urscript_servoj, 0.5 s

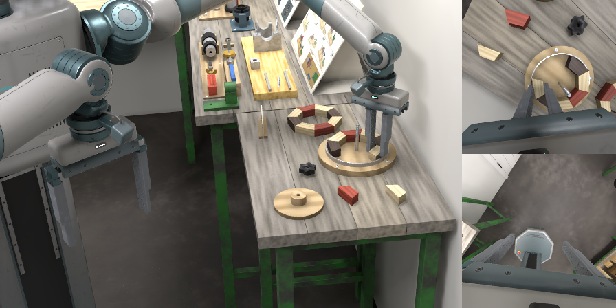R joints 96 18 -79 120 -79 98 -77, 442 -8 1080, 0 0 -100, 0 -100 0, 128. L joints 48 102 -81 88 100 -58 -92, 300 779 844, 0 0 -100, -97 -24 0, 26. Torso joints 722. Base. Camera 1359 -376 1760, -71 48 -51, 59 81 -6
servoj([1.6774, 0.3146, -1.3853, 2.0940, -1.3725, 1.7075, -1.3394]) # right
rq_move(0) # right
servoj([0.8293, 1.7811, -1.4169, 1.5417, 1.7522, -1.0065, -1.6119]) # left
rq_move(202) # left
set_torso([0.722])
set_base([0.000, 0.000, 0.0000])

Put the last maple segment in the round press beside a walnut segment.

servoj([1.6776, 0.3152, -1.3851, 2.0951, -1.3724, 1.7073, -1.3389]) # right
servoj([0.8317, 1.7839, -1.4095, 1.5399, 1.7546, -1.0178, -1.6160]) # left
rq_move(170) # left
set_base([0.000, 0.000, -0.0004])
